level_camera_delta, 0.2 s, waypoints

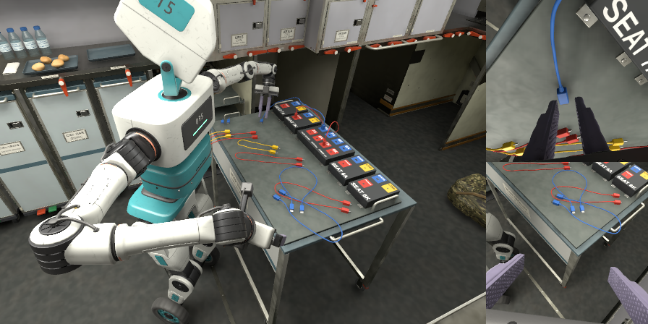R 51 660 499, 28 78 56, 90 0 -44, 128. L 124 877 1451, -13 85 -51, 97 -1 -26, 26. Base. Camera 1728, 1 64 77, 100 -1 0

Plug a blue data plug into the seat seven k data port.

R500501499 L495508500499498501500 B500500500
